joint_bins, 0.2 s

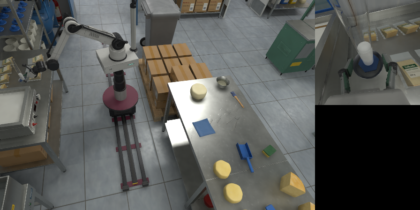R joints 89 58 143 -22 38 -153, -16 -922 886, -22 -79 -57, -96 27 0, 86. Torso joints 348. Base. Camera 1721 -508 2308, -53 34 -78, 45 89 8

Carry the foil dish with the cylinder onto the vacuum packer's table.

130 145 126 130 127 125 149 128 128 128 128
